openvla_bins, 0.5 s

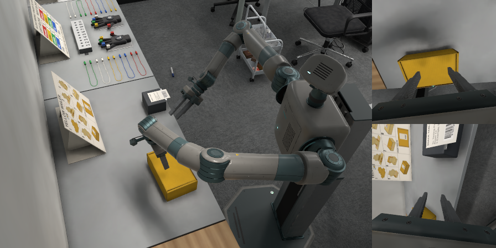R -62 -50 1822, -67 71 21, 61 36 71, 44. L -111 159 1560, 15 58 80, -45 -68 58, 90. Base. Camera 1427, 4 -66 -75

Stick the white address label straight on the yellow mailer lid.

131 92 154 118 106 137 78 128 128 128 128 128 128 179 128 128 128
